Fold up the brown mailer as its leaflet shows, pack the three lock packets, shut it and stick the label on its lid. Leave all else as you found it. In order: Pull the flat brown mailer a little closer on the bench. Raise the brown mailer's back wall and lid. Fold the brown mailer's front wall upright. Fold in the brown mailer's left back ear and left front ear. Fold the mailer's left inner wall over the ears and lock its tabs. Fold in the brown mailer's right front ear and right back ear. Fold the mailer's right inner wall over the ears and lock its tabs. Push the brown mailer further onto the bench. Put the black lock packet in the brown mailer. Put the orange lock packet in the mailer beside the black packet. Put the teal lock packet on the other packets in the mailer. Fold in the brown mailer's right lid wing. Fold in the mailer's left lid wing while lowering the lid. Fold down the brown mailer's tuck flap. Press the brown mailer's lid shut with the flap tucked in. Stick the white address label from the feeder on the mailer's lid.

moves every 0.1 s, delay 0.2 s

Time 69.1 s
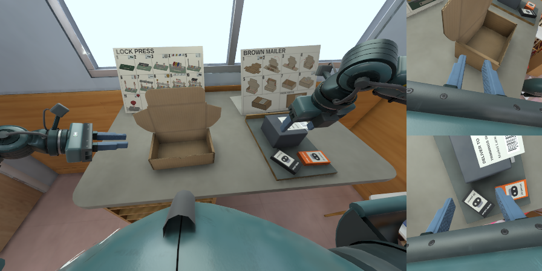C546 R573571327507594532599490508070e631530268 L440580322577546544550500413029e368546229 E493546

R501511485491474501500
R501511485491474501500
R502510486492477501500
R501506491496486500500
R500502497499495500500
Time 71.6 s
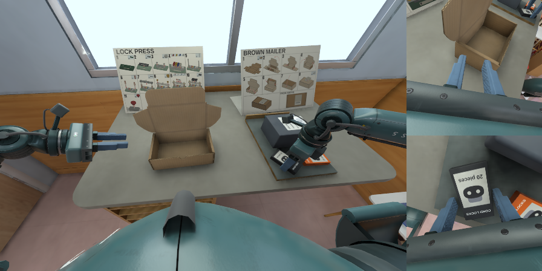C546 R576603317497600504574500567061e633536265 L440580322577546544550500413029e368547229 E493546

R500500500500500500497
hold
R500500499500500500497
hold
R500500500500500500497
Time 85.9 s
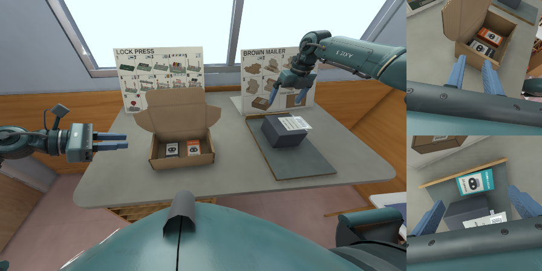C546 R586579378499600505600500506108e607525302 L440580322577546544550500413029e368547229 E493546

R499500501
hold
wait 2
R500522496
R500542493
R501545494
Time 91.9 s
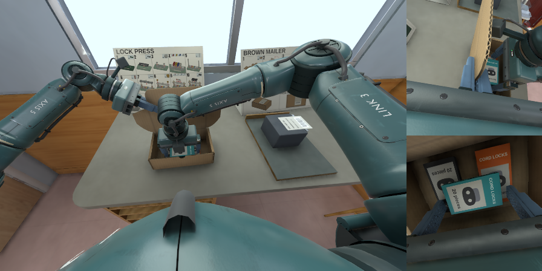C546 R482600325498598518599499514104e555524319 L467567345582556512514500401002e388560276 E493546

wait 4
R501500499
hold
hold
hold
R504474499
R512450498500500501497
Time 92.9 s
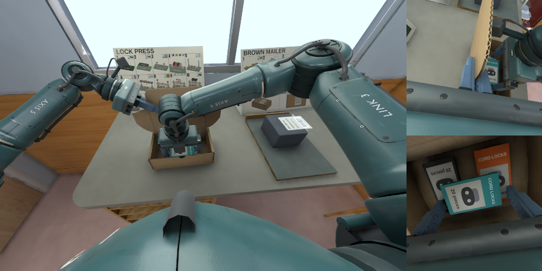C546 R482600325498598518599500514104e555524319 L467567345582556512514500401002e388560276 E493546

R527453499e533472492
R542470502501497500500
R547483505503492500487
R545489506506488502468
R543491507509483503500
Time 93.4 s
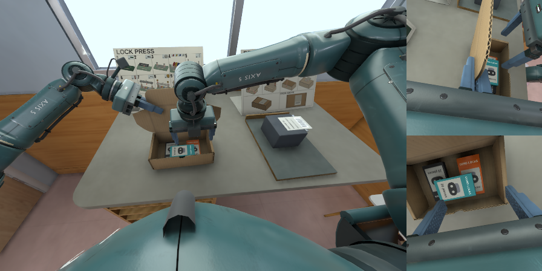C546 R496582325496598519598500518097e569514316 L467568345582556512514500401002e388560275 E493546

R542493507511479504468
R539494507512477505500
R534495506513476506475
R528496505513476507500
R522497504512477509500
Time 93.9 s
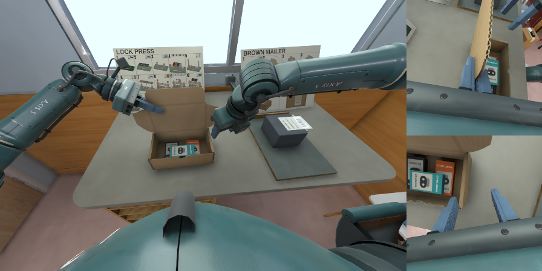C546 R518577330478592534586501552052e601517304 L467568345582556512514500401002e388560275 E493546

R515498505511478511500
R509498506510478513500
R504498509508478513500
R502499513507479514500
R501499516507479514500
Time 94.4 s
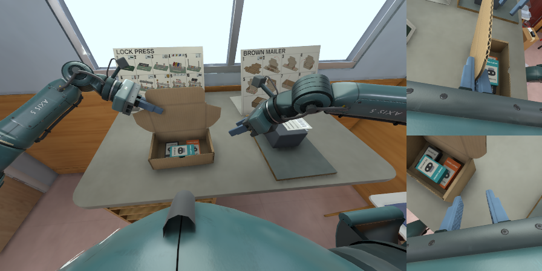C546 R527576333445576536556502583040e624530283 L467568345582556512514500401002e388560276 E493546

R500499518507479514500
R499498519506480515500e496519508 Le500500500
R496497523505479516500e490525517
R495497528505477517500e481526529
R490494534504478518500e471523539
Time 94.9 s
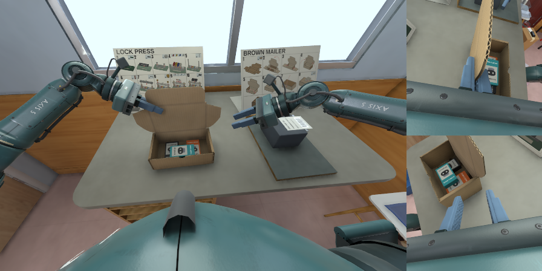C546 R527575343417553517522502598040e627538280 L467568345582556512514500401002e388560276 E493546

R485491539501482517500
R483490540500486515500
R488493528500491510500
hold
R501499502
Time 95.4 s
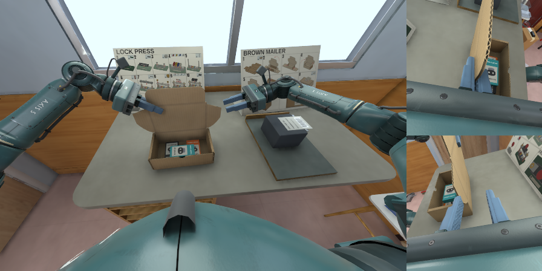C546 R520571362404525487487500599040e610550300 L467568345582556512514500401002e389560275 E493546

hold
hold
R491500497
R479500492
R479501482
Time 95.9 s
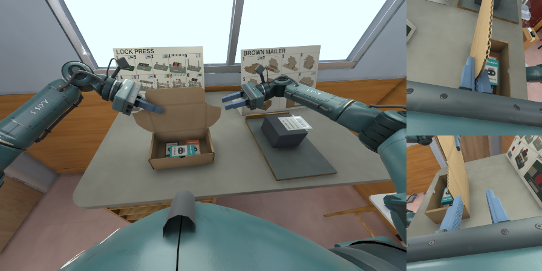C546 R520570363404524487486500599040e606551303 L467568345582556512514500401002e388560275 E493546

R488501473
R489500473
R480499476
R473500481
R470500486500500501496
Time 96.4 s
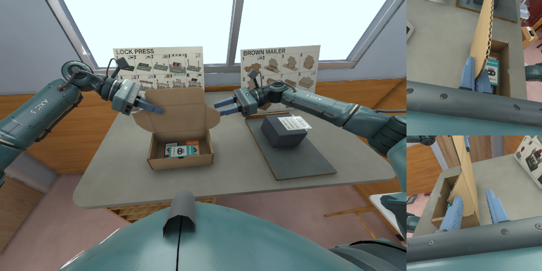C546 R511570352404524487487500599040e609552300 L466567345582556511513500401002e388560276 E493546

R469500493e487500511
R468500500500500500490e483498514
R476500502
R487500501500500500488
R495500501
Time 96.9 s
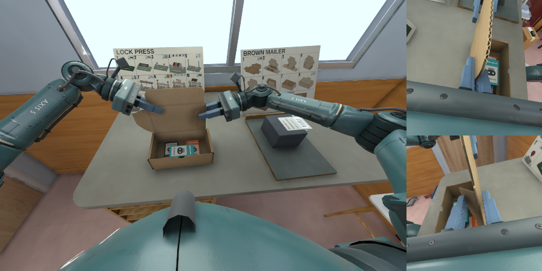C546 R495571347404524486486500599027e605552303 L466568345582556512514500401002e388560275 E493546

R497500500
hold
hold
R500500500500500500484 L501500500500501500500
hold
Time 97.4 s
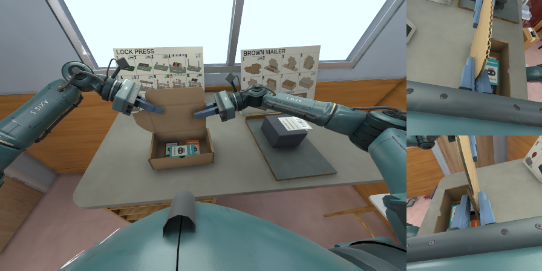C546 R493571347404524486486500599016e602553305 L467568345582556512515500401002e388560275 E493546

hold
R499499499
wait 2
L499500500500499500513
L498499500500499500526
L496497500
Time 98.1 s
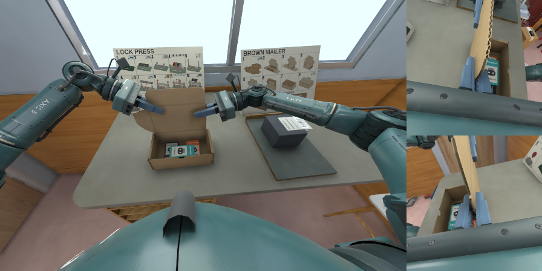C546 R493571347404524486486500599008e602553305 L467568345582556511513500401002e389560276 E493546

R500500500 L492494499500500500526
L479484498
L465477496500500500509
L453486495501500497500
L448502497501500493500
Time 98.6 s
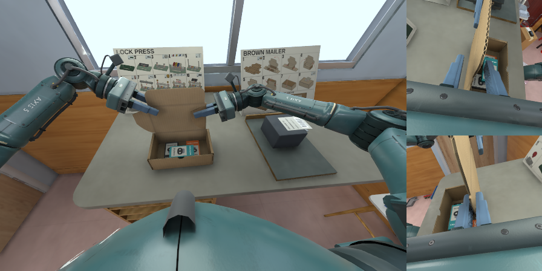C546 R493571347404524486486500599008e602553305 L462564344582556511513500401039e387559274 E493546

L451520502501500487500
L461530508502500482500
L478527519502500482500
L494517527502500484500
L512509521502500490500
